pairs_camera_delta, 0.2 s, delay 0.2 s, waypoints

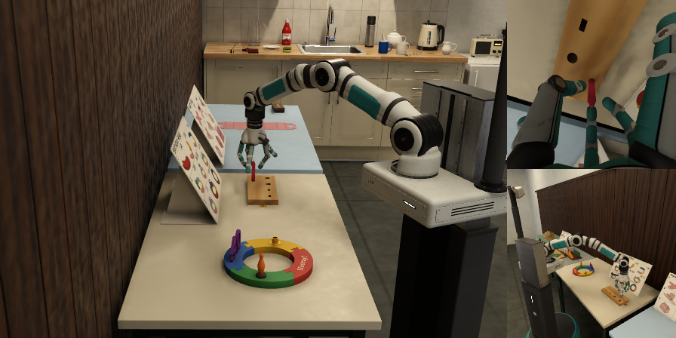R 1 -19 2318, -2 94 34, -88 -18 45, 38, tips 0 -27 147, 113 -37 129, 16 22 147, -16 22 147, -111 -36 131. Base. Camera 1661, 2 -94 -34

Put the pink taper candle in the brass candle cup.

position x=-1 y=+20 z=+7 rotation rx=+0.8 ry=-0.2 rz=+0.5 grip=-12 thumb thumb_x=+0 thumb_y=+6 thumb_z=+0 index index_x=+0 index_y=+0 index_z=+0 middle middle_x=-3 middle_y=-4 middle_z=+0 ring ring_x=+3 ring_y=-5 ring_z=+0 little little_x=-1 little_y=+0 little_z=-1
